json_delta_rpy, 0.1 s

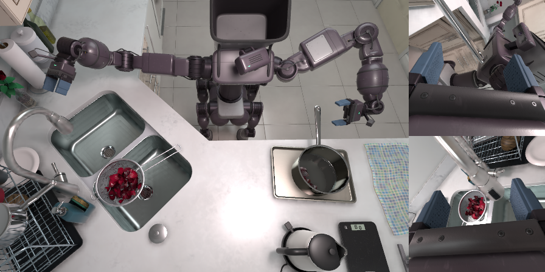R 491 -780 1293, 88 -32 -34, -44 -81 -39, 93. L 490 441 1071, 15 -99 -6, -56 -13 82, 94. Camera 1036 -215 2044, -41 1 -91, 2 100 1

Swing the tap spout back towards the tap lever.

{"done": true}
